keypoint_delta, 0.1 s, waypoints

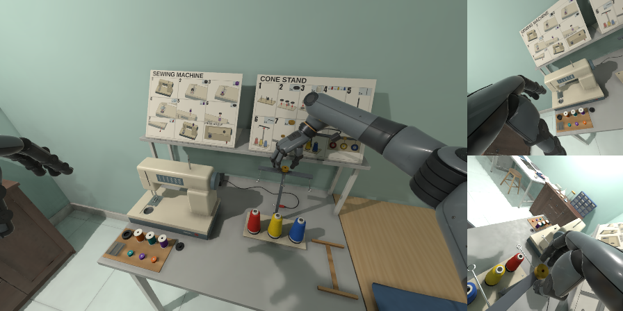R 192 406 530, -1 100 1, -99 0 -15, 36, tips 16 21 123, 26 73 125, 6 73 124, -13 41 66. L -315 211 204, 4 100 6, 13 5 -99, 96, tips 17 13 122, 29 -106 123, 6 -107 125, -18 -107 121. Base. Head -3 34. Camera 729, 0 56 83, 100 0 0

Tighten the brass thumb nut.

R498501500496500507510501489t500500500i500500500r500499499 L500501499500500501499500501 B500500500 E499500
